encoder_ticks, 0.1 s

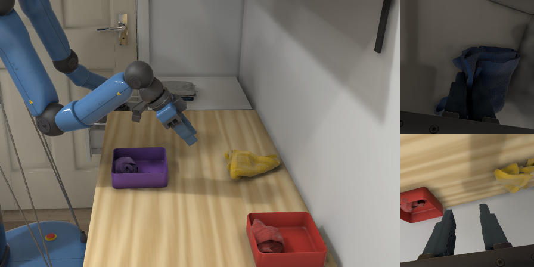R joints 25 19 110 15 -93 -14, 599 -397 993, 62 -1 -78, 8 100 5, 37. L joints 41 16 43 -24 -46 -27, 377 558 593, 1 40 -92, 2 92 40, 11. Torso joints 666. Base. Camera 453 -1630 1590, 13 89 -43, 99 -12 3
2335,2259,3302,2218,990,1888,37,2512,2231,2540,1771,1525,1743,11,666,0,0,2048

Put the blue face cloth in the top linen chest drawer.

2335,2260,3302,2218,990,1888,37,2514,2242,2513,1779,1535,1740,6,666,0,0,2048
